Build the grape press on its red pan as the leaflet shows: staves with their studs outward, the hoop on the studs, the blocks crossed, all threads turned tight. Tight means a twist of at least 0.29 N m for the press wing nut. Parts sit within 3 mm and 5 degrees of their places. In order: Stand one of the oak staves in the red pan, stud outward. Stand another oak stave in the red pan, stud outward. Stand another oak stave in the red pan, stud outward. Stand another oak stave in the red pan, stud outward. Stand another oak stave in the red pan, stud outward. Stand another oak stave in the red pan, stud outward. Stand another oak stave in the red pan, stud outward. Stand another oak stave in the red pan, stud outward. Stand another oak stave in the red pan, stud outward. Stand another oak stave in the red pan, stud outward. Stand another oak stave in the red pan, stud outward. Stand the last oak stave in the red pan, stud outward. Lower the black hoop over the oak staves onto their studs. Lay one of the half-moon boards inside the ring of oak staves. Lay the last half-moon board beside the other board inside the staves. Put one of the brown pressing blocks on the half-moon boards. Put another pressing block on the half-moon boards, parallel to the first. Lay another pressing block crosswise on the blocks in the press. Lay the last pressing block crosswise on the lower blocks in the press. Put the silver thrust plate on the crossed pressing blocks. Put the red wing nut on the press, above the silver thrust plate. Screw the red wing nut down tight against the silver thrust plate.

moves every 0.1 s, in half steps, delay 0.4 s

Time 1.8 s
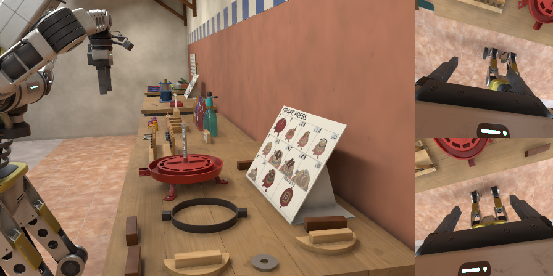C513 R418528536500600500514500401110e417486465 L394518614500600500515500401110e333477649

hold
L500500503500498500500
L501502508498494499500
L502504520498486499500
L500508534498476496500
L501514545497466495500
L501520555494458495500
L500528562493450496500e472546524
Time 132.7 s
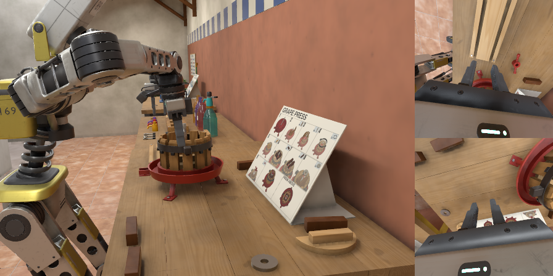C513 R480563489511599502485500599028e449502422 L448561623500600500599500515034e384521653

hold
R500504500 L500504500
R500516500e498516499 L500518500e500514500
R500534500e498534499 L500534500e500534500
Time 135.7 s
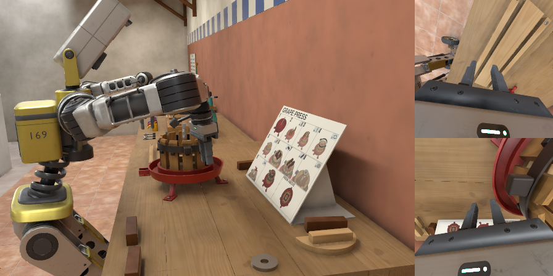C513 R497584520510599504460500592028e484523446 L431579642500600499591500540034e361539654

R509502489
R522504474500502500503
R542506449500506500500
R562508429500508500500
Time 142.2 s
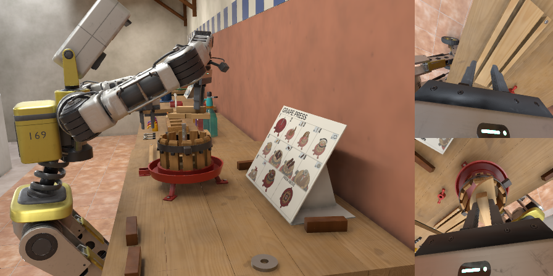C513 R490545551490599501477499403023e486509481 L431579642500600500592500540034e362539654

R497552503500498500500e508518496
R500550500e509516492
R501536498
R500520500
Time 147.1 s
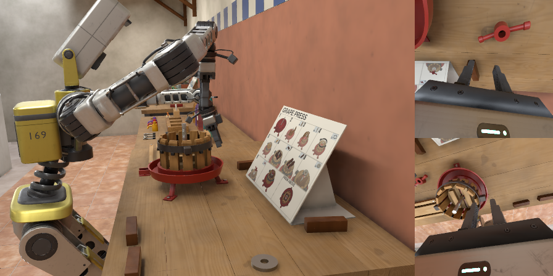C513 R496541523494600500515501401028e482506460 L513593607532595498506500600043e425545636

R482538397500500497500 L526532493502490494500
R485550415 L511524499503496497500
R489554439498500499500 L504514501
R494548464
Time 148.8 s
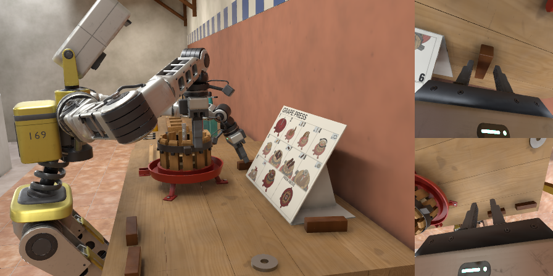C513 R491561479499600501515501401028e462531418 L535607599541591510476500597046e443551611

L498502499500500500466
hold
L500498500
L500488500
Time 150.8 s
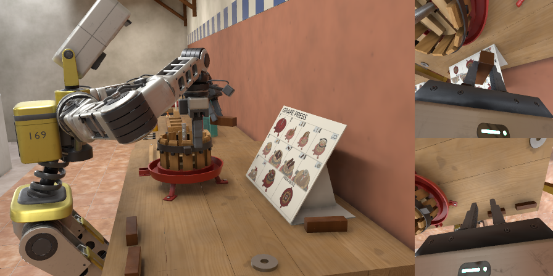C513 R491561479499600501515501401028e462530419 L506559577532591472566500575027e432534629

L449544465499548502500
L468572479500530500500
L485586490500512500500
L495578496
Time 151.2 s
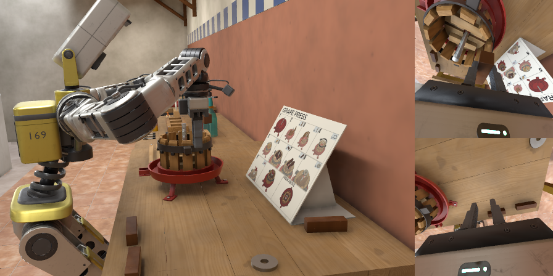C513 R491561479499600501515501401028e462530419 L490555566514591460594500533027e431533630

L500556500
L500534500
L500518500
L500508500
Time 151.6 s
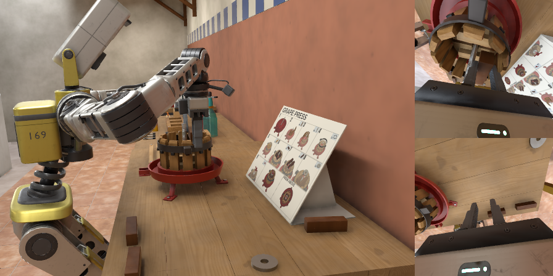C513 R491561479499600501515501401028e462530419 L484570562506591458599500515027e431542631

hold
hold
hold
L497506500
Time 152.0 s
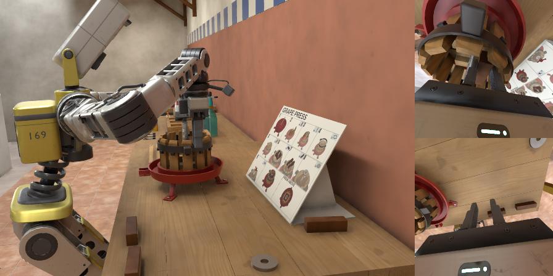C513 R491561479499600501515501401028e462530419 L484577562506591458599500515027e430547632

L494512501500500497500
L494516501
L497514500
hold
hold
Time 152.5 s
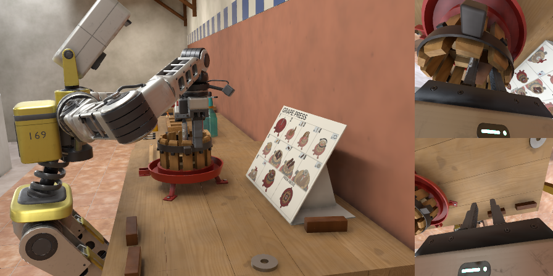C513 R491561479499600501515501401028e462530419 L484578562507591458599500515027e429547632

hold
L500500500500500500510
L500500500500500500506
hold
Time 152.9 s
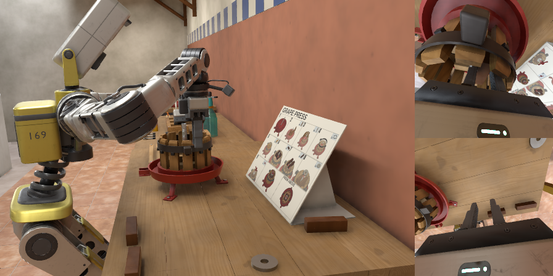C513 R491561479499600501515501401028e462530419 L483580562507591458599499515027e428549633

hold
R501504493500504500500 L500494500
R501510480500510500500 L500480500
R502522454499524502503 L500456500
R505536426499540502500 L500430500
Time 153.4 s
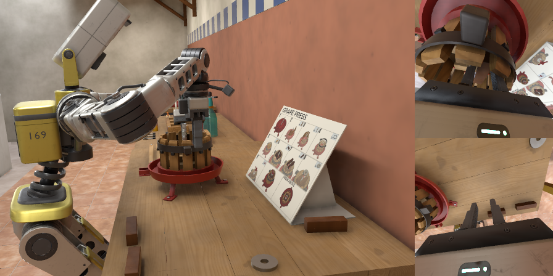C513 R491561479499600501515501401028e462530419 L483580562507591458599499515033e428548633

R505546403500552503503 L497406503
R504552389502560504500 L494390508502500501500
R494556386500566503503e416556469 L487382515504500501500
R480560387500570503500e405550473 L480382525506500502500
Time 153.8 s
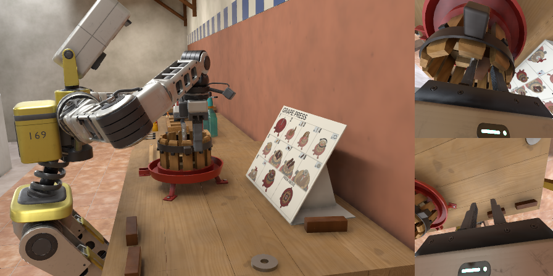C513 R492563475499600500506500400031e459533416 L483576562507590458599499515033e429546632

R461564394502572504503e391528477 L468394541509500502500
R443564403502572504500e376504483 L454412561512500502500e459428521
R424560416502570504500e366482492 L440442578514500502500e434430539
R410556427502568501500e361480507 L429478589519500503500e417448550
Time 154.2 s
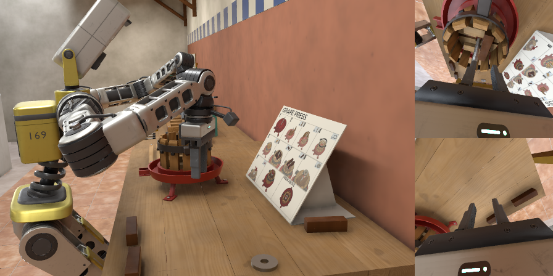C513 R492574452497600502463501407037e442545408 L482553564507591459599499515033e430534631

R405554439502564501505e367496519 L423512589519500505500e414476553
R410552449502558501500e382510529 L421532580517500504500e418502552
R425550459503546503500e409512531 L414542566517502504500e422518547
R446544471502532501500e437510526 L403546554519500505500
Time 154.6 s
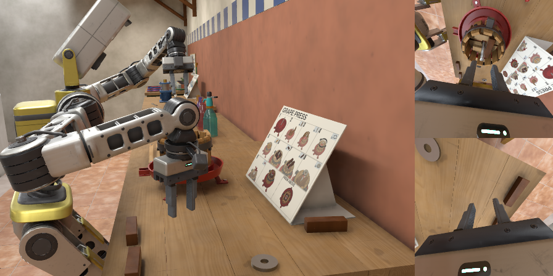C513 R480588431496600506421500439040e416547404 L473534576506594467599499516033e422519635

R468534482500520500500e465508517 L396546546519500505500
R488522493 L393548541520500504500
R497512497500502500500 L399550533517500504500
L412552528515500504500
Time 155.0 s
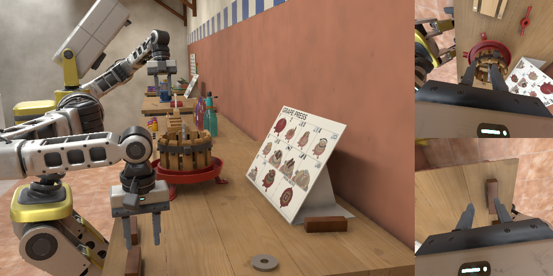C513 R462599419498600509403500478045e391547409 L455539593504598480599499515033e404518646

L435550522512500505500
L460544514509500502500
L479534506
L492522504
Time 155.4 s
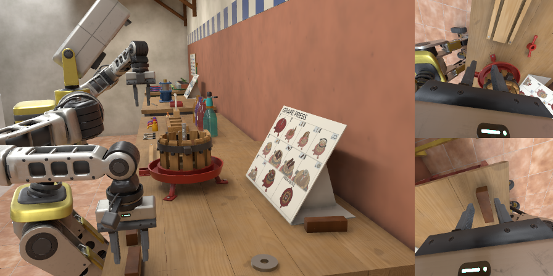C513 R457605417499600510401500487045e386549411 L432550602501600494599500515033e385524653

L499512502
L500504500
hold
hold
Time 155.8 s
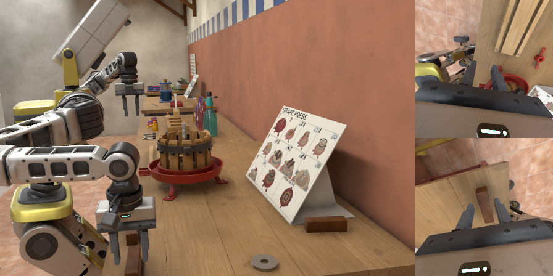C513 R457605417499600510401500487045e386549412 L422559605500600500599500515033e376529654

R500510500
R500520500502500501500
R500528500
R500528500
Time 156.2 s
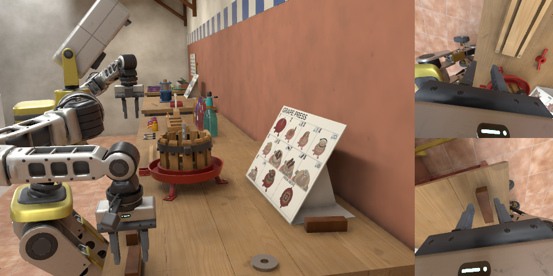C513 R457605417499600510401500487045e386549412 L422561605500600500599500515033e375530654

R500522500
R500514500500500500460
R500506500500500500460
R500502500500500500469
